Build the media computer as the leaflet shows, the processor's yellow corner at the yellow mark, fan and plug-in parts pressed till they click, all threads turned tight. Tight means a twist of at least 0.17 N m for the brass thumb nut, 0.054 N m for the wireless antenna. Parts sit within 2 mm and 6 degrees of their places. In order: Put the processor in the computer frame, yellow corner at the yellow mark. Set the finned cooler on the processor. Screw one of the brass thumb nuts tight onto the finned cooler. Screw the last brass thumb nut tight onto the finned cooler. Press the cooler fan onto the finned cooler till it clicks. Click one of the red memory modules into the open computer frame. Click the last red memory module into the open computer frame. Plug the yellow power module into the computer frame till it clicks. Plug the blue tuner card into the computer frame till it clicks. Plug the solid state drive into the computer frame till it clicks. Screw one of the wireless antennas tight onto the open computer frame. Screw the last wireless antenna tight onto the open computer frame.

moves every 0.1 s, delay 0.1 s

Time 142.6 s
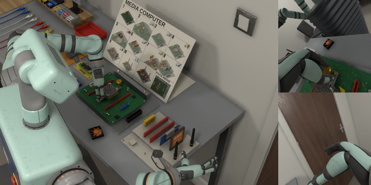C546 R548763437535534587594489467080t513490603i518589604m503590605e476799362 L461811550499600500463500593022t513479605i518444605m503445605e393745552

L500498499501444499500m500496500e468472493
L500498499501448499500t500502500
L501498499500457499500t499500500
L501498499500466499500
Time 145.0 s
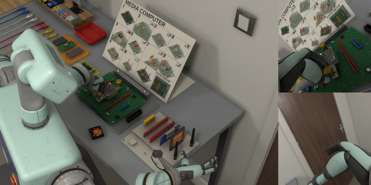C546 R548762437535534587594489467080t513490603i518589604m503590605e477799362 L461811551499600500438500422016t514476604i518446606m503449605e375761537

L500499497499552500500
L500499497499545500500t500489497m501505498
L499499497499540500500i499509497m501506498
L499499499499535500500
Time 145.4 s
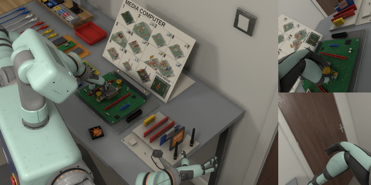C546 R548763437535535587594489467080t513490603i518589604m503590605e477799362 L461811550499600500401499485016t512476604i518447605m503447605e374734546

L499498501500530500500e513487507
L499498501500528499500e501514500
L499499500500530499500
L499499499500539500500
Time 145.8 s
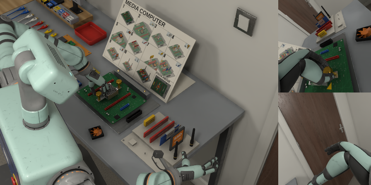C546 R548763437535534587594489467080t513490603i518589604m503590605e477799362 L461811550499600501405499530016t515476604i518447605m503448605e379727550

L499499499499550500500t496489497
L499499499499556500500
L500499499500557500500
L500499499500556501500
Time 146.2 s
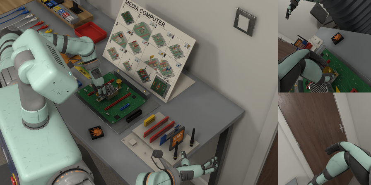C546 R548763437535535587594489467080t513490603i518589604m503590605e477799362 L461811550500600500451500587015t515476604i518447605m503448605e386740551

L500498499500553501500
L500498499500535501500t494489497
L500499499501514500500
hold
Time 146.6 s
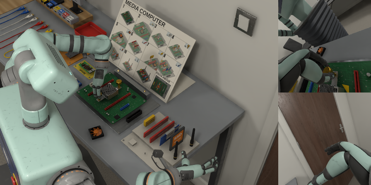C546 R548763437535535587594489467080t513490603i518589604m503590605e477799362 L461811550500600500509500600015t516476604i518447605m503448605e400746553

hold
L501499499500500501500t494491497i500506498m500504498
Lt498497499i500502499m500501499
Lt500501500i500499500m500499500
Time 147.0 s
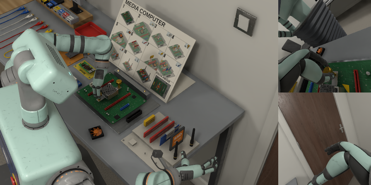C546 R548762437535534587594489467080t513490603i518589604m503590605e477799362 L461811550500600500511500599016t516476604i518447605m503448605e401746553

L501498499500500500500t500501500i500499500m500499500
L501498499500499500500t500502500i500499500m500498500
Lt499502500i500498500m500497500
Lt499505500i500495500m500494500
